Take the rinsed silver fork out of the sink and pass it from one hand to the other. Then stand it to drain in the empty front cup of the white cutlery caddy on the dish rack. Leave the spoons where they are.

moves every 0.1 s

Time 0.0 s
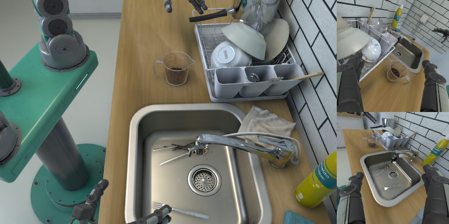C553 R483636298552540575585478452126t500425646i512574647m488574647e396580272 L515637458539540417423466447126t500575645i512426647m488426647e434576525

hold
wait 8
R500501500500501501500
R502504503499504504500t500506500i500494500m500494500
R504508507498507507500t500512500i500489500m500489500
R507512510496512511500t500511500i500489500m500489500
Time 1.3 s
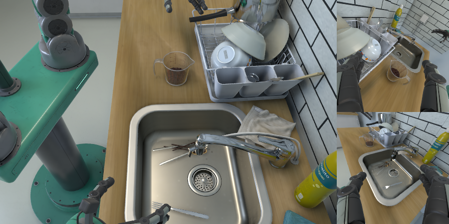C553 R485639300555546570582483446114t500434646i512565647m488565647e396578274 L515637458539540417423466446126t500575645i512426647m488426647e434576525

R509516512495515514500t500509499i500490499m500490499
R510518513495517515500t500507500i500489500m500489500
R510518513495518515500t500506500i500489500m500489500
R510518512494518515500t500506500i500488500m500488500
R510519514494518515500t500506500i500489498m500489498
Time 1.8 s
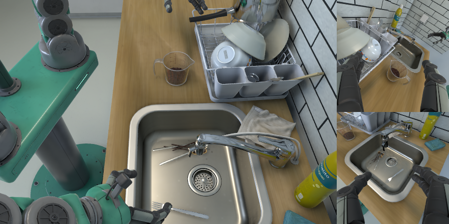C553 R490650307557568546564498423087t500444646i512549647m488549647e401567290 L515637458539540417423466446126t500575645i512426647m488426647e434576525

R510518513494519514500t500507499i500489493m500489493
R510519514494520513500t500508500i500488488m500488488
R511519515494520511500t500509498i500487486m500487486
R511519515494521510500t500509495i500489490m500489490
R510520514494521510500t500509491i500495495m500495495
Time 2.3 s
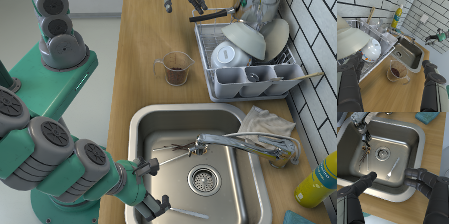C553 R496661314552584517530500405055t500457642i512530631m488530631e415559316 L515637458539540417423466446126t500575645i512426647m488426647e434576525

R511521513494521510500t500510488i500498499m500498499
R513527513494521511500t500511489i500497500m500497500
R515534511495520511500t500510493
R516541509497518512500t500505499i500498499m500498499
R516545507500515512500t500502503i500494498m500494498
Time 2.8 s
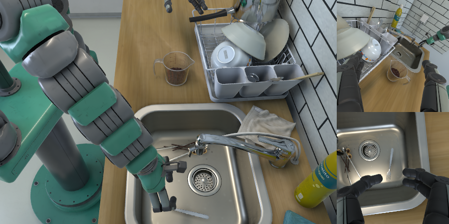C553 R503679319535594493495495400038t500471631i512526630m488526630e440567348 L515637458539540418423466446126t500575645i512426647m488426647e434576525

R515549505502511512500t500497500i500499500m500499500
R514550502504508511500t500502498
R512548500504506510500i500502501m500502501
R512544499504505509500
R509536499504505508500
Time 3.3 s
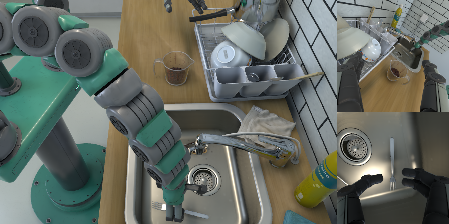C553 R510706320513599496482498402036t500472630i512525631m488525631e463590350 L515637458540540417423466446126t500575645i512426647m488426647e434576525

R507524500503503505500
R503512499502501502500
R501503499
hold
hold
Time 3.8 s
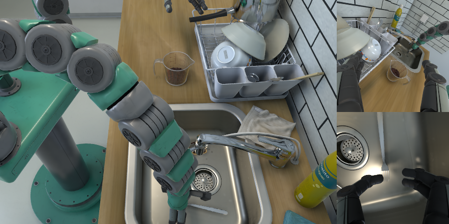C553 R511710320510599498480500402036t500473630i512526631m488526631e467596347 L515637458539540417423466446126t500575645i512426647m488426647e434576525

R508501501t500503500i500497500m500497500
R518503503t500505500i500495500m500495500
R525505505t500505500i500495500m500495500
R529507506t500504500i500496500m500496500
R524508504500499499500i500497500m500497500
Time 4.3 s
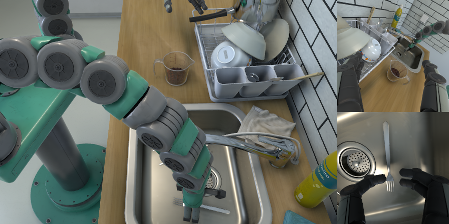C553 R522713322509600498480499402025t500478630i512520631m488520631e471602345 L515637458539540417423466446126t500575645i512426647m488426647e434576525

R518507503t500499500i500499500m500499500
R509505502t500500499i500498499m500498499
Rt500501500i500499500m500499500
R500500500t500502499
Rt500504498i500497499m500497499
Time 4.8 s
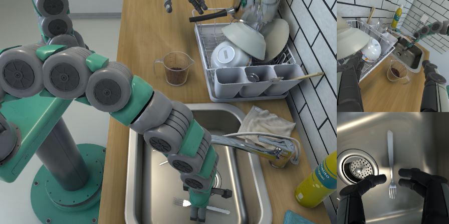C553 R525715323510599498481500402022t500479629i512519630m488519630e473605343 L515637458539540417423466447126t500575645i512426647m488426647e434576525

R501501500t500501500i500501500m500501500
R505507500
R509514500
R507516500i500501501m500501501
R502514500
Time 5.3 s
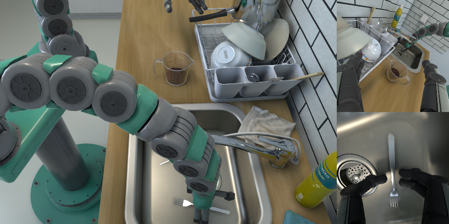C553 R528720323510599498481500402022t500480629i512519631m488519631e475609340 L515637459539540417423466446126t500575645i512426647m488426647e434576525

R500512500
R500510500
hold
Rm500500502
Ri500499500
hold
Rt500502501i500497500m500499502
Rt500504501i500495500m500497502
Ri500495500m500497502
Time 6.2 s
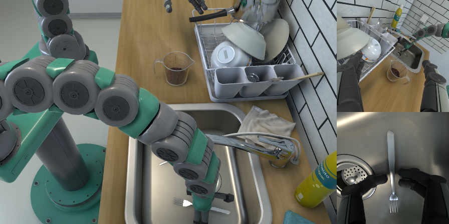C553 R528722323510599498481500402018t500482629i512517631m488518629e476611340 L515637458539540417423466446126t500575645i512426647m488426647e434576525

Rt500503501i500495500m500497502
Rt500503501i500495500m500497502
Ri500495500m500497502
Rt500503501i500495500m500497502
Rt500503501i500495500m500497502
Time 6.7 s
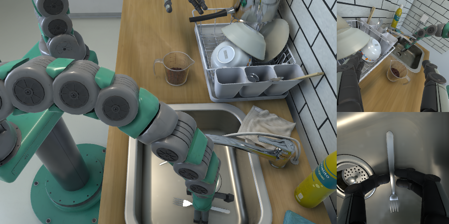C553 R528722323510599498481500402008t500487629i512510631m488513629e476611340 L515637458539540417423466447126t500575645i512426647m488426647e434576525

Rt500498500i500500499m500497501
Rm500496501
Rm500496501
hold
R500504501t500502500i500498499m500502501
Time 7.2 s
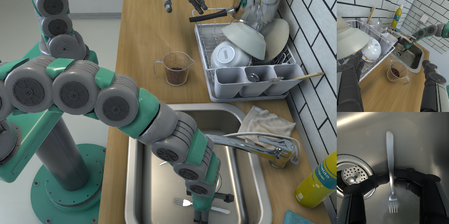C553 R528722323510599498481500402007t500485629i512510630m488508629e476611340 L515637458539540417423466447126t500575645i512426647m488426647e434576525

Rt500505498i500496498m500500501
Rt500508497i500494498m500498500
Rm500497499
Ri500494498m500496500
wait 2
R499496500m500497500
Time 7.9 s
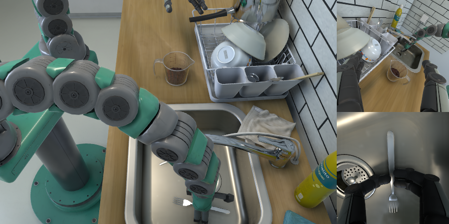C553 R528722323510599498481500402003t500488628i512509630m488508629e476611340 L515637459539540417423466446126t500575645i512426647m488426647e434576525

R499489500500501500500t500503500i500497499m500499501 Lt500497500i500503500m500503500
R498486500501502499500t500500501i500499499 Lt500492500i500509500m500509500
R497485499501504498500t500501500i500498499m500498499e492489505 Lt500488500i500512500m500512500
R493478496501507496500t500502500i500498500m500499500 Lt500489500i500511500m500511500
R489469495502510494500 Lt500492500i500511500m500511500
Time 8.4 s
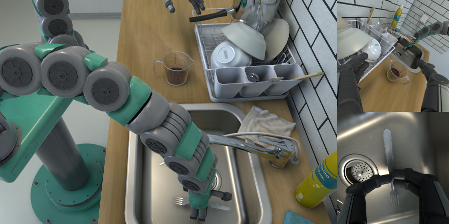C553 R526712322515599498473503404000t500490629i512507630m488507630e472604343 L515637459539540417423466447106t500562646i512439647m488439647e434576525

R486461495503514492500t500502499m500499500 Lt500494500i500511500m500511500
R483454494503518491500t500502499i500497499m500498499 Lt500495500i500511500m500511500
R484452494504520492500 Lt500494500i500511500m500511500
R486452494506520492500 Lt500493500i500511500m500511500
R489455496509520494500 Lt500492500i500511500m500511500
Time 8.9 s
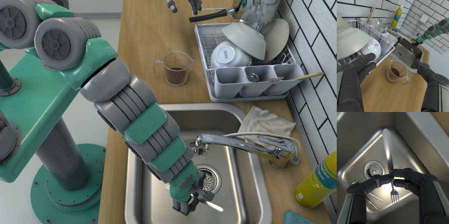C553 R518688319531595500443518420000t500490629i512506630m488508630e458583348 L515637458539540417423466447080t500553646i512456647m488456647e434576525

R490458497511521496500 Lt500491500i500512500m500512500
R493460496512521496500 Lt500491500i500512500m500512500
R495462496512520497500 L500500498t500491500i500512500m500512500
R496465498513520498500 L500497489499500501500t500491500i500512500m500512500
R497466499514519498500 L499495478498500502500t500491500i500506500m500506500
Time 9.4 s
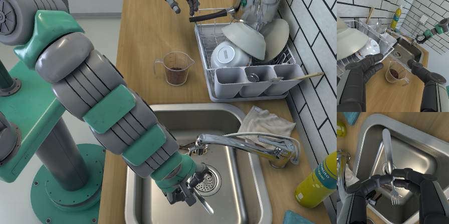C553 R515667318539592508420538454000t500490629i512506630m488508630e447569345 L515636455539540417423465447049t500540646i512473647m488473647e434576525

R498467499514519498500e485485494 L499492466497499502500t500488500i500506500m500506500
R497469501515519498500e486487495 L498490456496499503500t500488500
R497472503515519498500 L498489451496499503500t500497499i500503499m500503499
R497473506516518499500 L499489452496499503500t500490497i500509498m500509498
R497475511517517500500 L498489451496500503500t500495500i500501500m500501500
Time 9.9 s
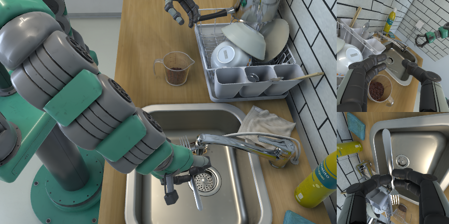C553 R513650320546587518412547497000t500490629i512506630m488508630e438561343 L514631431538537415426457448029t500526645i512480646m488480646e437575515

R496476514517517500500 L498488451496499503500t500492499i500504499m500504499
R496479517517517500500 L498488451495499504500t500500501i500496501m500496501
R497481521517517500500 L499489451495499504500
R497483526518516501500 L499489451496499503500
R496485530518515501500 L499489451496499503500
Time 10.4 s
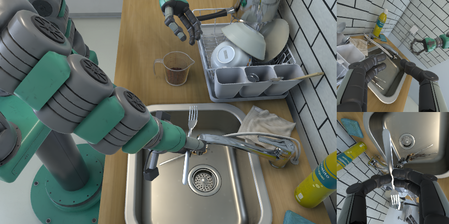C553 R511639332553579529418541540000t500490629i512506630m488508630e431555345 L514624403536533413430448451029t500524645i512478647m488478647e445574504

R495487532519515501500 L499489451495499503500
R495489534519514501500 L498488451495499503500
R496490535519513501500 L499489452496499503500
R496491533518512502500e487498512 L498490455496499503500
R497492525514510501500 L499492465496499502500
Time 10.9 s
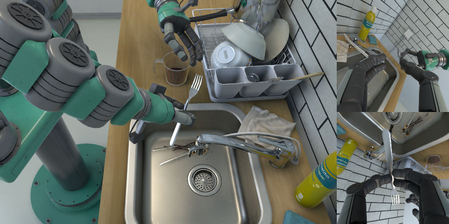C553 R509633350561569540432520570000t500490629i512506630m488508630e422553352 L513619378535529411434440455030t500524645i512477647m488477647e456576491

R499493517509507501500 L500494476497499501500
R499497509505504501500 L501496488
hold
R500501500
L500500500500500500500
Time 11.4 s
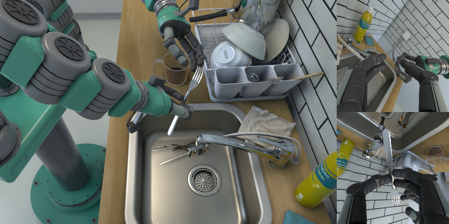C553 R509632354562566541435515575000t500490629i512506630m488508630e420552354 L513617373535527411434439455030t500524645i512477647m488477647e459578488

L500500500
hold
hold
Le499495497
hold
Le499494497
